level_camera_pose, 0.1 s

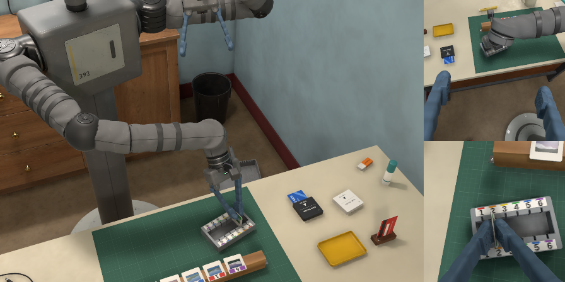R 82 1114 860, 30 87 -40, -80 0 -60, 1. L -7 766 1181, 13 73 -67, -99 12 -6, 124. Camera 1170, 1 69 72, 100 -1 0
R520778465530587460420500440001 L498691545513573433401512494124

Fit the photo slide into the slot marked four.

R520774464530587460420500440000
